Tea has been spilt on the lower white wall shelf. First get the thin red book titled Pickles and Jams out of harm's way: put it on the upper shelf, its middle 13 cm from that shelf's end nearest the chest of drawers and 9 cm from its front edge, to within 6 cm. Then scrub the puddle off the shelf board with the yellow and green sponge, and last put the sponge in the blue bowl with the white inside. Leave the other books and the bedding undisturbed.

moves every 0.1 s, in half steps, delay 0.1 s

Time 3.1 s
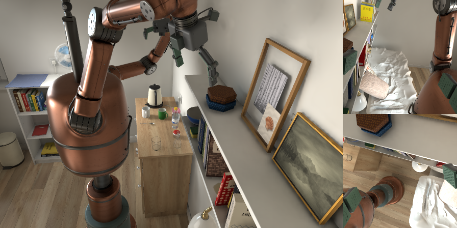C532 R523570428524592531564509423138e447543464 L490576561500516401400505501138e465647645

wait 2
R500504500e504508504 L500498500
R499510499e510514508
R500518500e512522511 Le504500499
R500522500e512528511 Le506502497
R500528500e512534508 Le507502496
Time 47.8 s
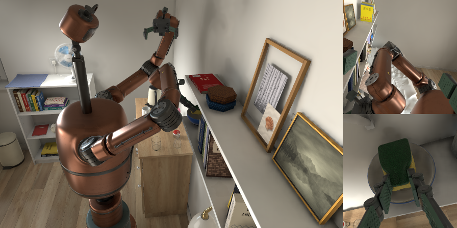C532 R536669546572568511515500401030e500625453 L490576561500517401400505501138e471650634

R501520499500500503500
R506540500
R514554501
R521550503500500503537
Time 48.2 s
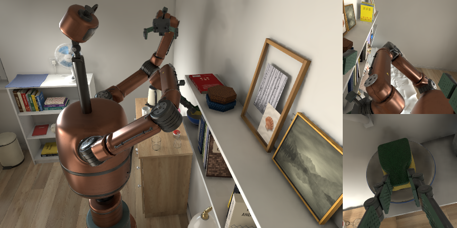C532 R536673546572569511515500401030e502627453 L490576561500517401400505501138e471650634

R518532502
hold
hold
hold
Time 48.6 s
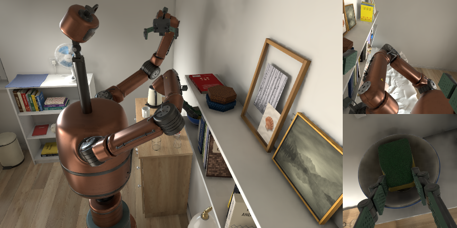C532 R539679546571570511515500401052e503630453 L490576561500517401400505501138e471650634

hold
hold
hold
hold
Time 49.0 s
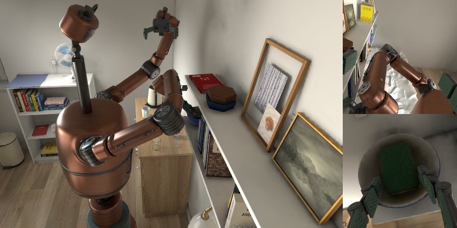C532 R539679546571570511515500401067e503630453 L490576561500517401400505501138e471650634

hold
hold
R485480498
R468462494500500500503
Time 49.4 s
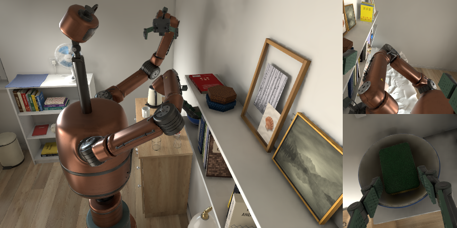C532 R539679546571570511515500401067e503630453 L490576561500517401400505501138e471650634

R445442490500500497500
R430438488500500497512
R412436486500500494500
R403442485500500492511
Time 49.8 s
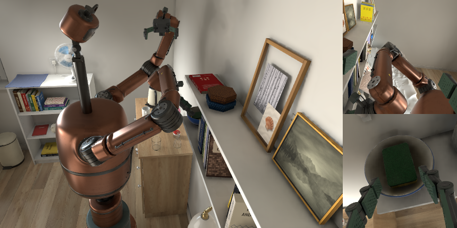C532 R530669545572569511515500401078e499623452 L490576561500516401400505501138e471650634

R407452484500500492500
R423462486500502492500
R452476492
hold
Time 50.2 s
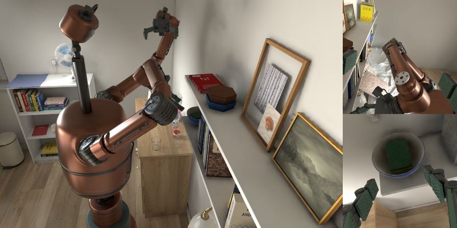C532 R514661543575565512515500401085e494616453 L490576561500516401400505501138e471650634

R496498498500500500500
hold
hold
hold
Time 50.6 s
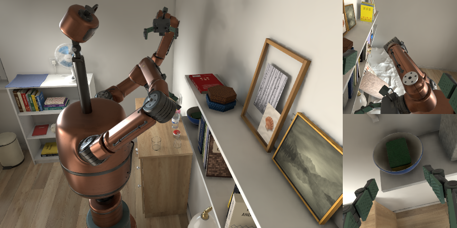C532 R513660542576564512515500401085e493616453 L490577561500516401400505501138e471650634

hold
hold
hold
hold
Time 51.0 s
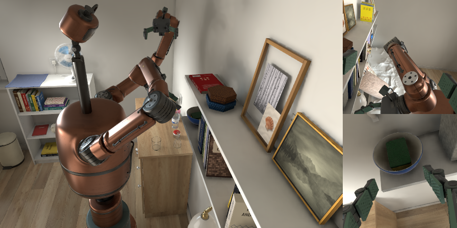C532 R513660542576564512515500401085e493616453 L490576561500517401400505501138e471650634

hold
hold
hold
hold
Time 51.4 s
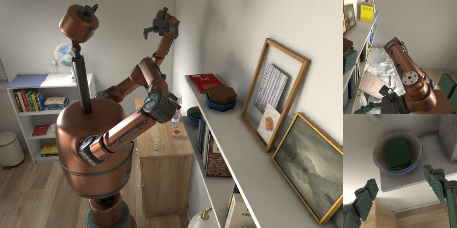C532 R513660542576564512515500401085e493616453 L490576561500517401400505501138e471650634

hold
hold
hold
hold
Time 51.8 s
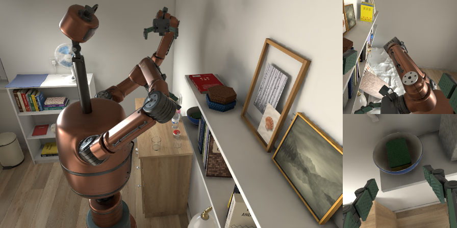C532 R513660542576564512515500401085e493616453 L490576561500517401400505501138e471650634

done
